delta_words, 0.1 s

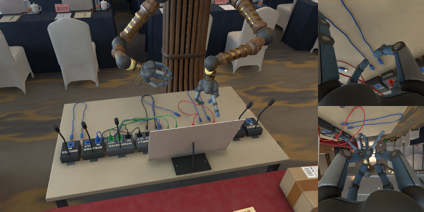R 53 741 1275, 90 42 7, 28 -70 65, 38, tips 0 -29 179, 28 0 178, 0 29 179, -29 0 179. L 297 902 1241, 0 100 1, 95 -1 33, 24, tips 0 21 162, 140 0 163, 0 -22 163, -146 0 158. Base. Camera 965, 0 60 80, 100 0 0

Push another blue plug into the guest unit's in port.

R right 0 tipaway 0t500500500i500500500m500500500r500500500 L right 1 down 8 near 1 tipaway 0 open 1i506500494m499499500r500500500 B500500500
